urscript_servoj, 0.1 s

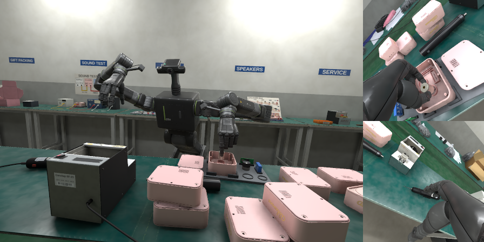R joints 136 36 -85 98 86 -86 53, 572 -112 234, 0 0 -100, 98 18 0, 96, tips 15 -12 123, 21 106 124, 4 106 125, -13 107 122, -28 104 102. L joints 108 76 -77 114 68 -77 48, 546 375 70, 0 0 -100, -99 -17 0, 9, tips 15 -30 124, 15 -64 125, 6 -45 63, -10 -43 56, -22 -42 51. Torso joints 101. Base. Camera 1222 432 303, -93 -32 -17, -33 94 5
servoj([2.3750, 0.6335, -1.4817, 1.7021, 1.5056, -1.4944, 0.9190]) # right
rq_move(0) # right
set_thumb([0.015, -0.012, 0.123]) # right
set_index([0.021, 0.106, 0.124]) # right
set_middle([0.004, 0.106, 0.125]) # right
set_ring([-0.013, 0.107, 0.122]) # right
set_little([-0.028, 0.104, 0.102]) # right
servoj([1.8841, 1.3308, -1.3433, 1.9840, 1.1880, -1.3404, 0.8405]) # left
rq_move(232) # left
set_thumb([0.015, -0.030, 0.124]) # left
set_index([0.015, -0.064, 0.125]) # left
set_middle([0.006, -0.045, 0.063]) # left
set_ring([-0.010, -0.043, 0.056]) # left
set_little([-0.022, -0.042, 0.051]) # left
set_torso([0.101])
set_base([0.000, 0.000, 0.0000])

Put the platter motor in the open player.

servoj([1.8740, 1.3326, -1.3468, 1.9826, 1.1810, -1.3283, 0.8414]) # left
rq_move(255) # left
set_thumb([0.017, -0.046, 0.119]) # left
set_index([0.018, -0.049, 0.120]) # left
set_middle([0.006, -0.044, 0.063]) # left
set_ring([-0.010, -0.044, 0.056]) # left
set_little([-0.022, -0.042, 0.050]) # left
